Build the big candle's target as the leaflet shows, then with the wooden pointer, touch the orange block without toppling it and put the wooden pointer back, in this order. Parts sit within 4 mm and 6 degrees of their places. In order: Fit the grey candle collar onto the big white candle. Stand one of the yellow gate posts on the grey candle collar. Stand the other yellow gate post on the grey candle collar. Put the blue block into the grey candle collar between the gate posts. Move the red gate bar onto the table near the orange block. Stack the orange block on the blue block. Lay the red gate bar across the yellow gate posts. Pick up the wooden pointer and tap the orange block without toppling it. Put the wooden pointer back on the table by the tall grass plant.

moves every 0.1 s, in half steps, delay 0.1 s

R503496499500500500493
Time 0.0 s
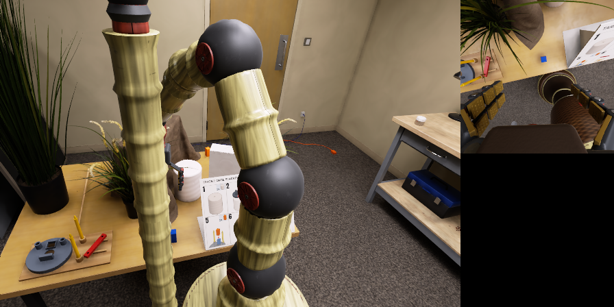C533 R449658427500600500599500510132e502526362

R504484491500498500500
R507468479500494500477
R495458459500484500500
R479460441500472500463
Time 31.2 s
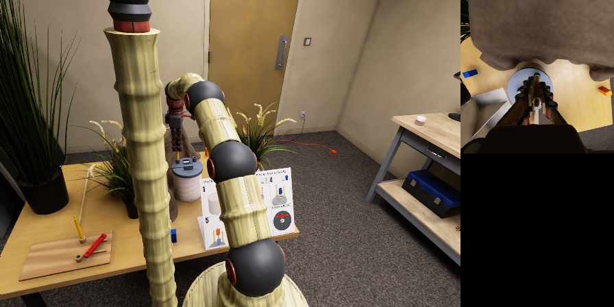C533 R449669518500600500496500600009e488570423

hold
R503496497
hold
hold
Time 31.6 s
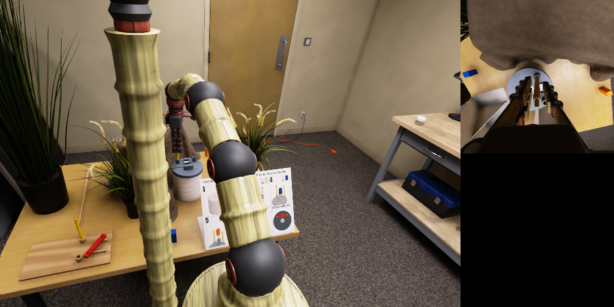C533 R450669518500600500496500600027e488570423

hold
hold
R503474499
R503446497
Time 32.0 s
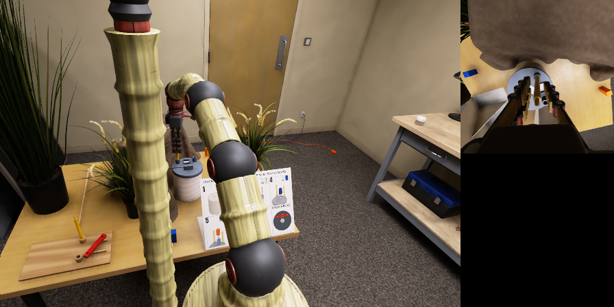C533 R450669518500600500496500600028e488570423

R503412499
R504394495
R506382492
R511384485
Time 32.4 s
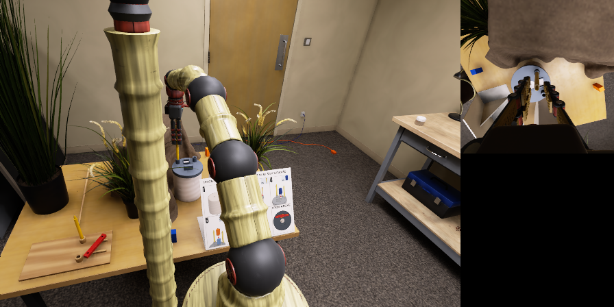C533 R450654518500600500496500600028e489565421

R521388470501500498500
R531398450502502496500
R541412428502504496500
R547428413502506496500
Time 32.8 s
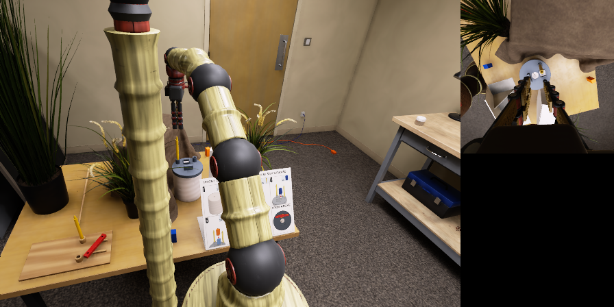C533 R453632512501600501497499600028e492554413

R549446403502508496500
R545462397502510496503
R539480391502512496500
R534490386501516498500
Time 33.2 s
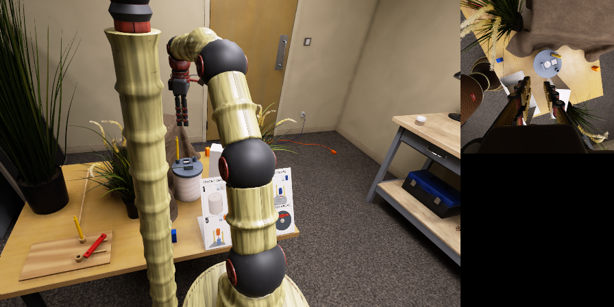C533 R462621493503600503502497600028e500537394

R527502383500518500500
R519510382499520502500
R507522384499524502500
R497528386500526504500
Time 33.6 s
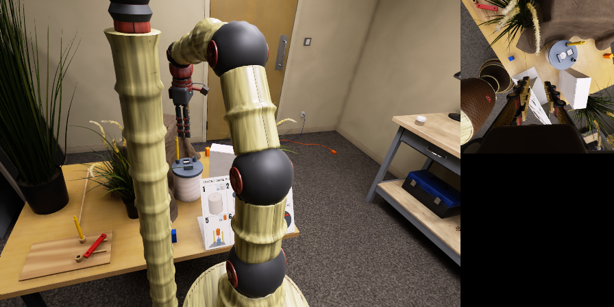C533 R466621469504600505514495599031e507527373

R485538390500528506500
R479542394501530509500
R469548398501532509500
R460550403502532512503e507492462
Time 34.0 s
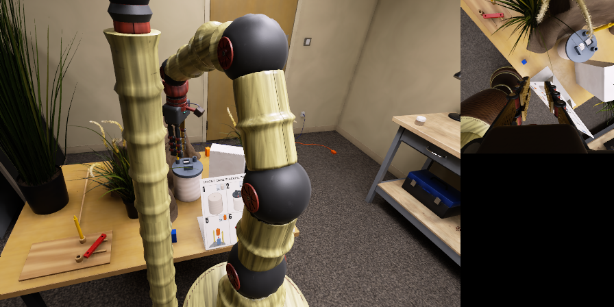C533 R463629447501600506534494594031e512523357

R450554412502534512500e501496472
R442558420504534512500e494502482
R436562426504534512500e487508490
R431562432505536515503e479508498
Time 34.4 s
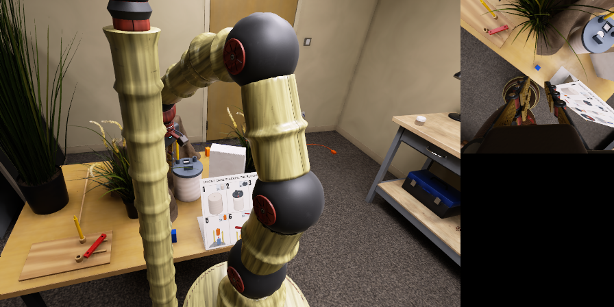C533 R453641429496599510556494583031e513522350

R425564441507536514500e466510508
R420564447507536514500
R414564456509534515500
R412564461509534515500
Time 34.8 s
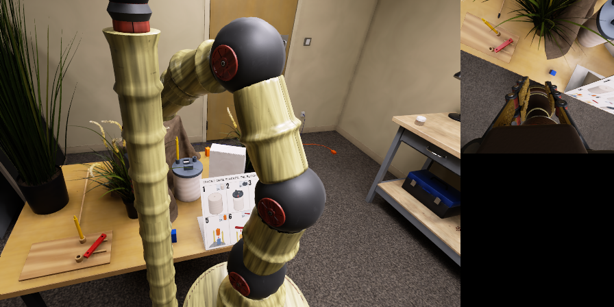C533 R437655417491598517576495565034e507524350

R410566467510534513500
R408566472511534511500
R406564481512532512500
R405564484513532510500
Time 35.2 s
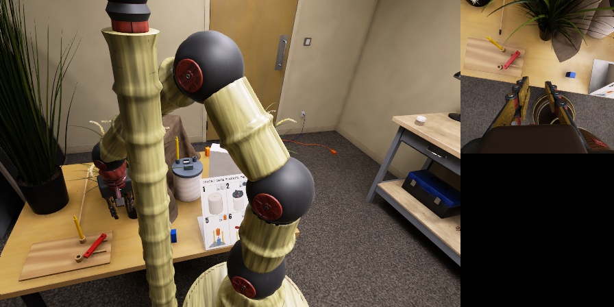C533 R419669411490596527590497544034e492530354

R404564491513532510500
R405564495514532508500
R404564501514530508500
R404564506515530506500
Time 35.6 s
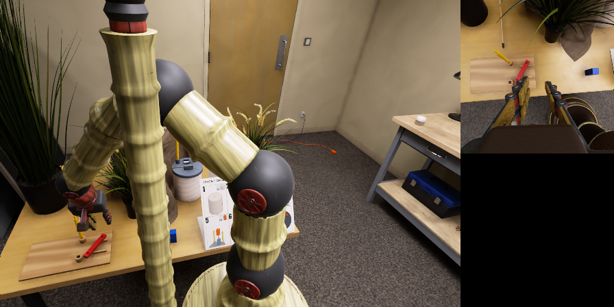C533 R399682409493592538598498522034e472543356

R405562510513528505500
R405562515514528504500
R407558520514526504500
R415556521514524504500
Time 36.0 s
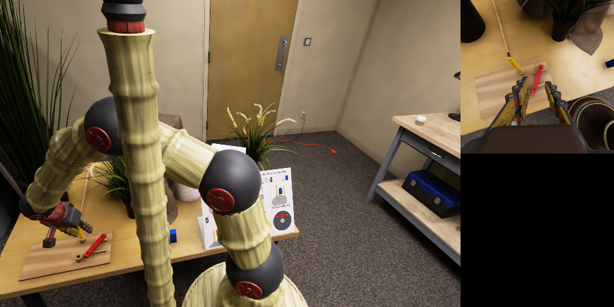C533 R379696411501588547600499500034e451562357

R436542519510518502500
R457528515508512501500
R478510510506506502500
R495502502
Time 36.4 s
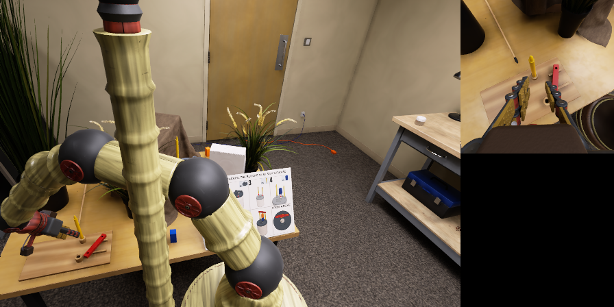C533 R365706415509585552599499486034e437578358

hold
hold
hold
R500498500
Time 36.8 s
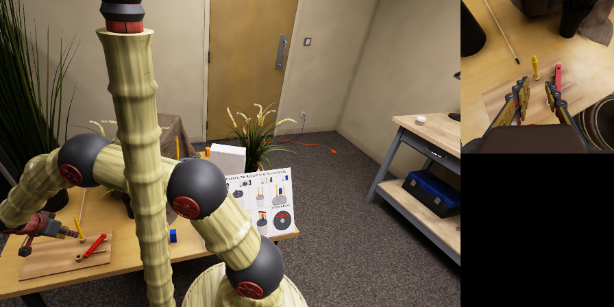C533 R364707415508584553599500485034e436580358

R501498509
R503500525
R505506541
R506508552
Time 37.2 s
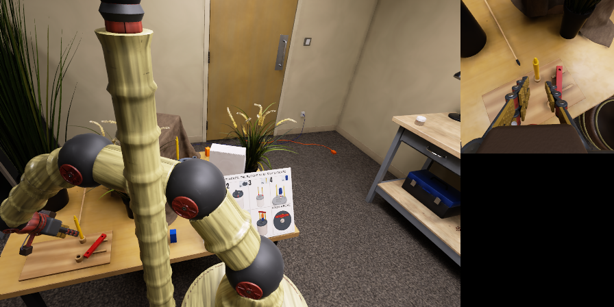C533 R364707417508584553599500485034e436580359

R506508548
R505502535
R506500518
R504496506
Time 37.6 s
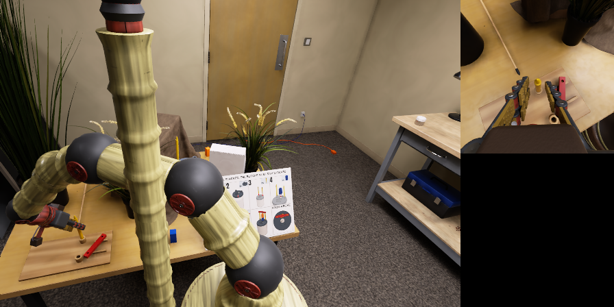C533 R365710427508585553599500485034e436583365

hold
hold
R503496499500500500466
hold
hold
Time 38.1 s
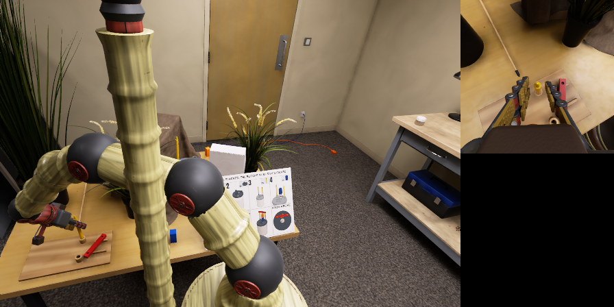C533 R365710428508585553599500485034e436583365

hold
hold
hold
hold
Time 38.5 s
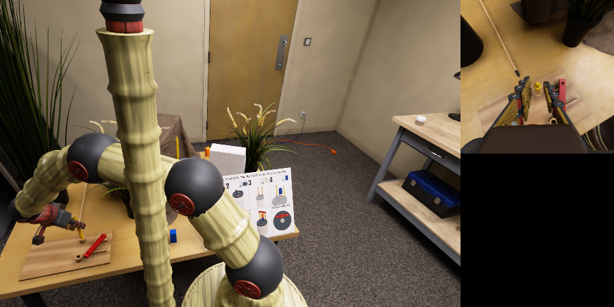C533 R365710428508585553599500485022e436583365

hold
hold
hold
hold
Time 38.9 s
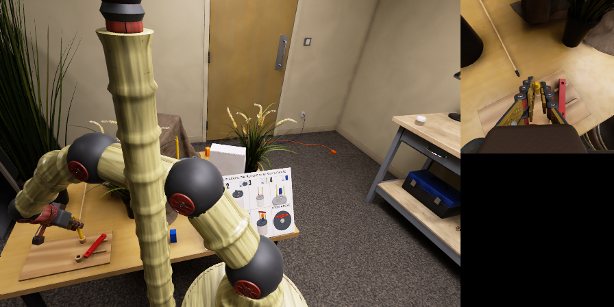C533 R365710428508585553599500485011e436583365

hold
hold
hold
R501494498
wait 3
R501476498
R503456499499500502500
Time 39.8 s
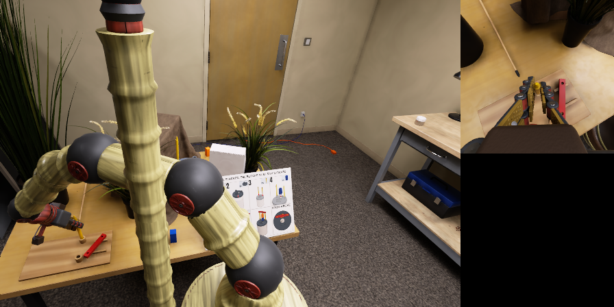C533 R365710428509585553599499485011e436583365

R507438494
R519432486497498503500
R534422471492496503500
R549412460488494502500
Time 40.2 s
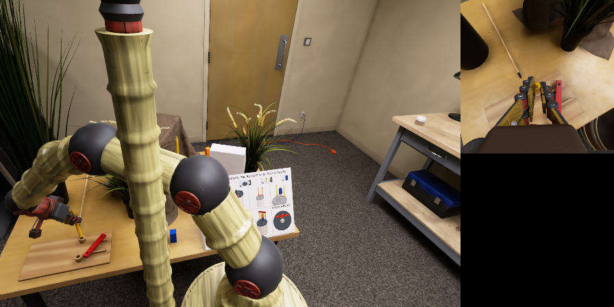C533 R366699427507585552599501486011e440575364

R560410455486494503500
R566412456486494503500
R571414458487494501500
R574414462487494501500
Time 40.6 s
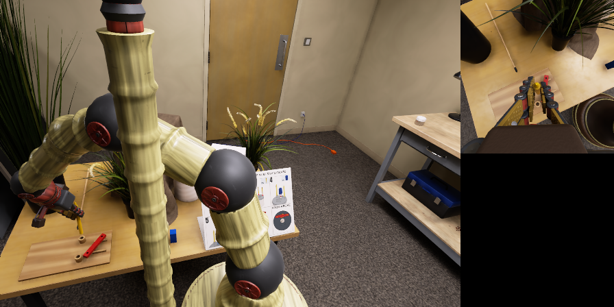C533 R377682419501589545600503491011e456556359

R575414466487492501500
R577416471487492499500
R582416475490492498500
R584418481490492498500
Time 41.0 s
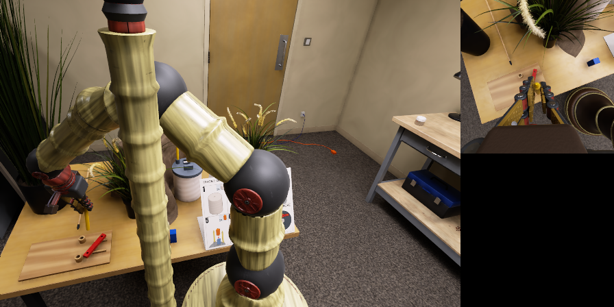C533 R392665412497593538600505496011e475541354

R587420489492492499500
R588420496492492499500
R591422505494492500500
R592426514496492498500
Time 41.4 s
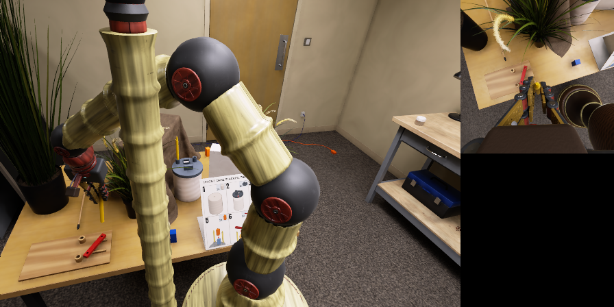C533 R409649409494594532600506503011e496530349

R591430525499492497500
R592434534500492496500
R592440545502490496500
R590446555505490498500
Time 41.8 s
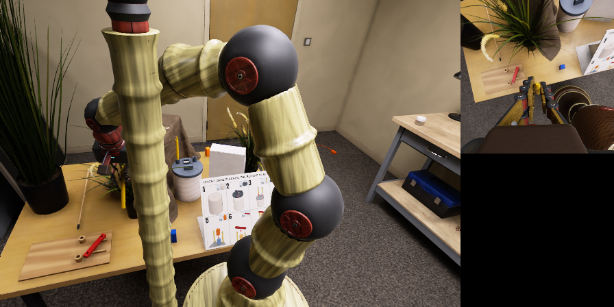C533 R428635413492595530599506509011e514525342

R587456567507492499500
R583462576508494497500
R578472584508494497500
R570478592510494498500
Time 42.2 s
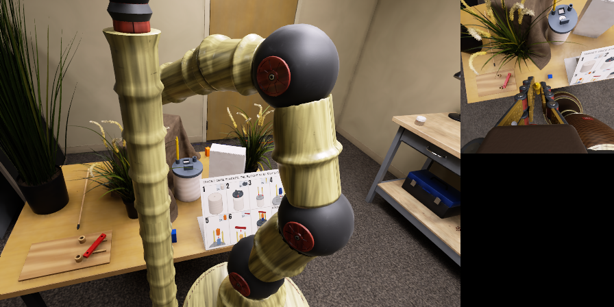C533 R445626426490594532599505516011e523523337

R565488599512494498500
R560494601512494498500
R555504603512494498500
R549510607513496499500
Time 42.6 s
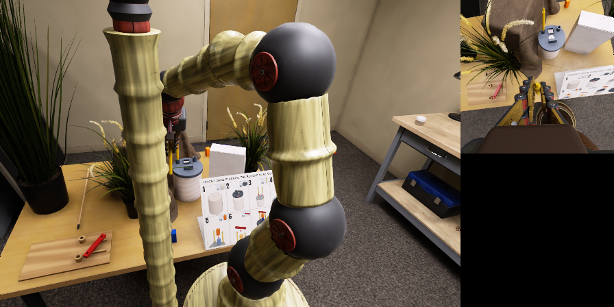C533 R459624445488592537598504521011e522523339

R542516608513496499500
R537522609512496498500
R533528607511496500500
R529532607511496500500
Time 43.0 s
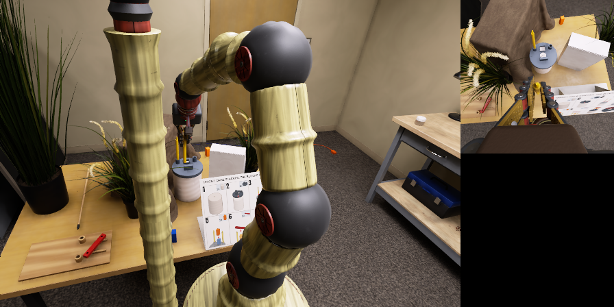C533 R467628467487590543597502524011e517524350

R523536607511498500500
R519540605508498501500
R515546604508498501500
R513548605508498501500
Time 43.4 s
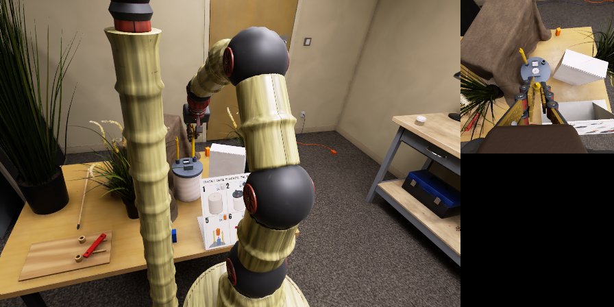C533 R472635489486587547596501527011e513529367

R507552603506498500500
R504554599506498500500
R502554594
R501552587504498500500
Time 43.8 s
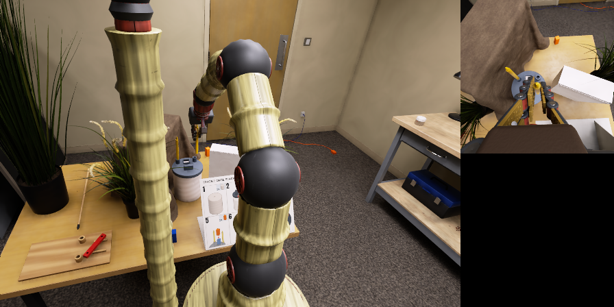C533 R474646510485586549596500528011e509537387

R500542567
R499530545
R500514522
R501502507502498501500
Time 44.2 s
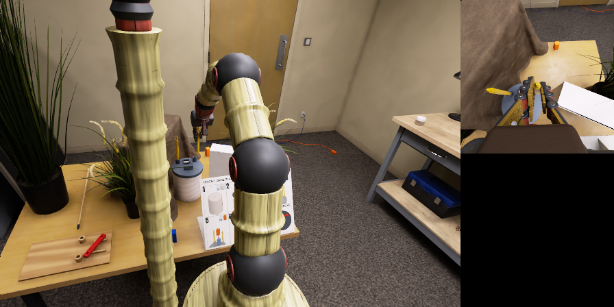C533 R473656525485585550596500529011e507546400

hold
hold
R489502489
R478508480
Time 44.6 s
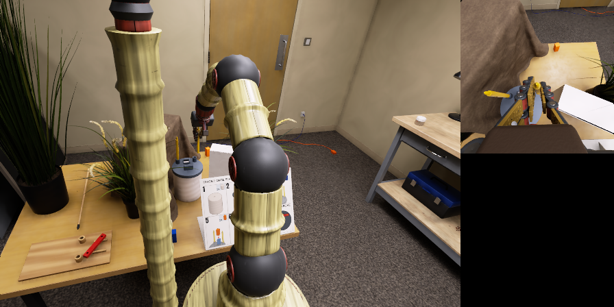C533 R473656526484585551595500530011e507547401

R480514481
R490518487
R500518496
R503514499
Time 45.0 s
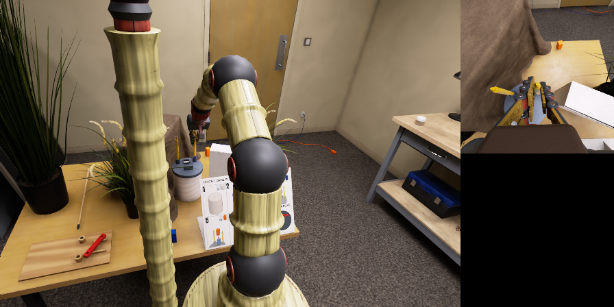C533 R469660523485585551595500530011e505547400

R503514499
R502520496
R502526496
R501522498
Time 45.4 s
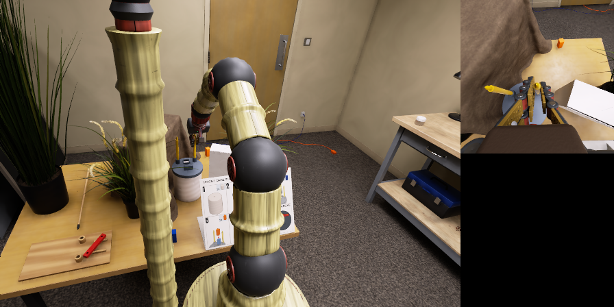C533 R469664523484585551595500530011e505549402

R503512499
hold
R503498497
hold
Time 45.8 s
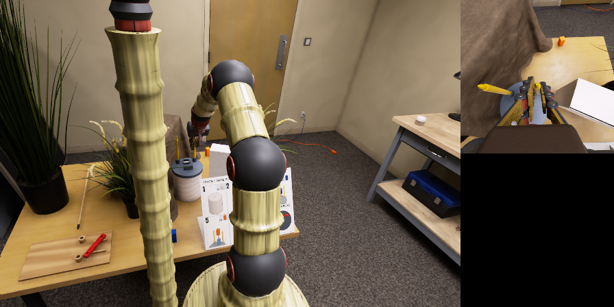C533 R469667523484585551595500530011e504551403

R503500497500500500517
hold
hold
hold
hold
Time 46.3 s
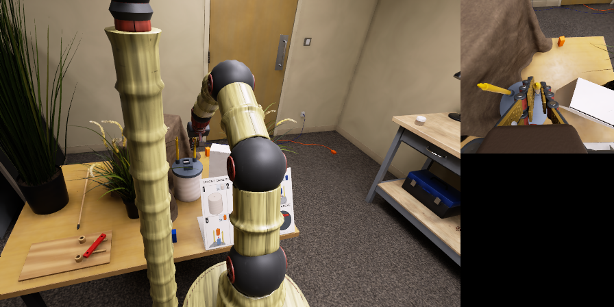C533 R469668523484585551595500530014e504551403

hold
R501492498
hold
hold
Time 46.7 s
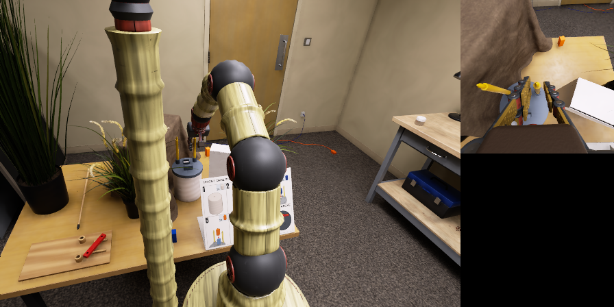C533 R469668523484585551595500530028e504551403

hold
R507480483
R515462465
R520436441
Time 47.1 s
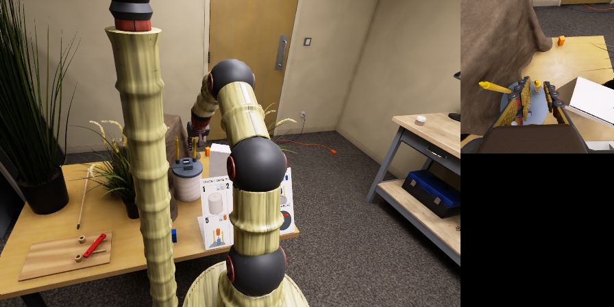C533 R470666521484585551595500530028e504550402

R525426424498502499503
R524426410494502498500
R521436403490502494505
R518450395484504491500
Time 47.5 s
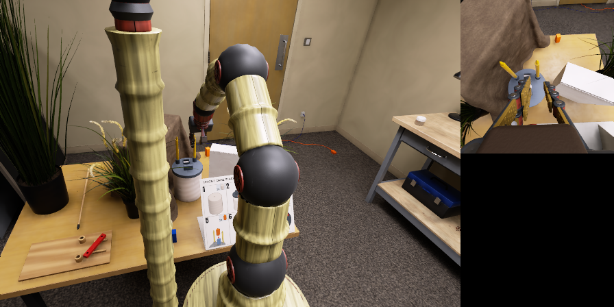C533 R474652505485586550596499529028e509539387

R514460389482504490510
R512476384479504489500
R507488379477504488504
R502506380476504490500
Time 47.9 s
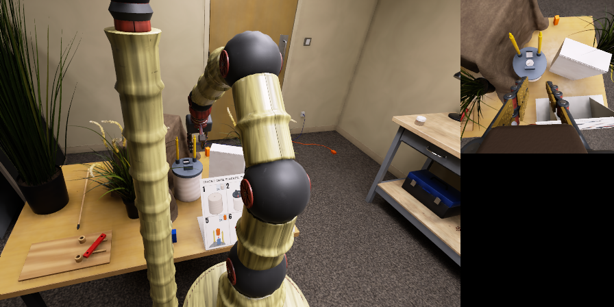C533 R476645482493592540596496527039e512530371

R497520382475504492505
R494536385474504494500
R489550391475502498504
R483566400478502502500
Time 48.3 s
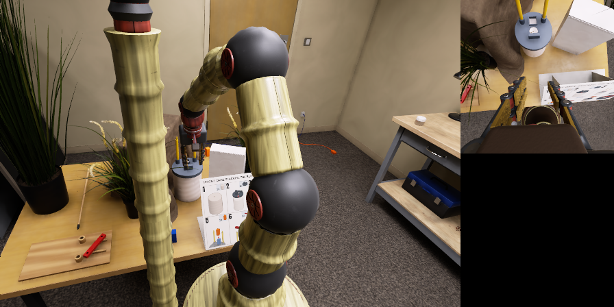C533 R474651459498597525597496525047e512528361

R480576412479502504503
R477588425482500508500
R476598438483500510500
R474606452486502512500
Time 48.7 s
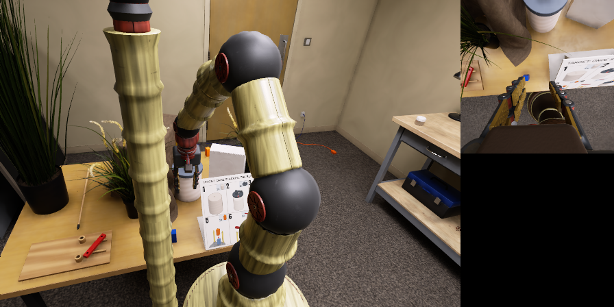C533 R469667442495599512597502524051e510529362

R474608468488502512500
R476612479488502512500
R477612488489502511500
R479610498490502509500
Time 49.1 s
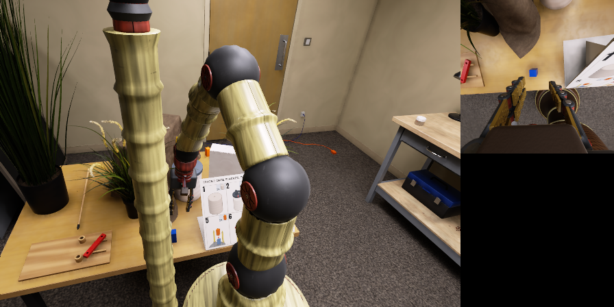C533 R464690436487599504597511522051e503538375

R481602505491502507500
R486580507493502506500
R491554505496502505500
R497526503498502504500
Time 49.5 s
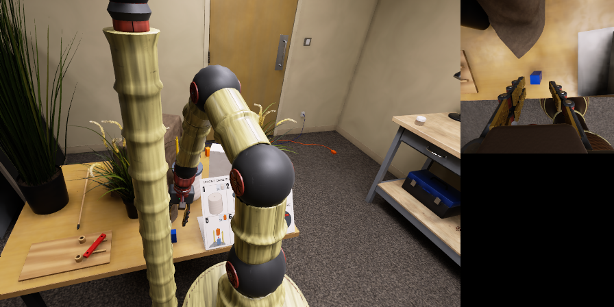C533 R460710438484599497597516520051e496551390

hold
hold
hold
R501498498
